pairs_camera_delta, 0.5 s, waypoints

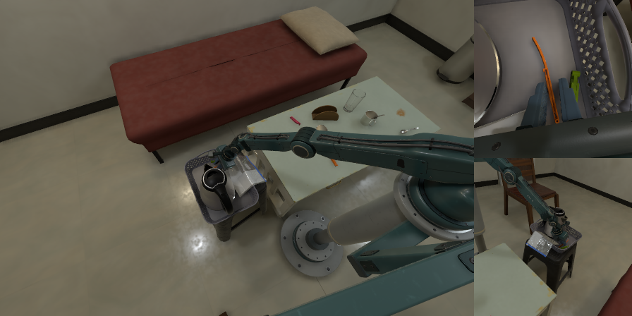R -100 37 982, -46 41 79, -42 -88 21, 17. Camera 947, 0 -48 -88

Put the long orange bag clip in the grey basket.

position x=+11 y=-36 z=-49 rotation rx=-0.1 ry=+0.3 rz=-0.2 grip=+1
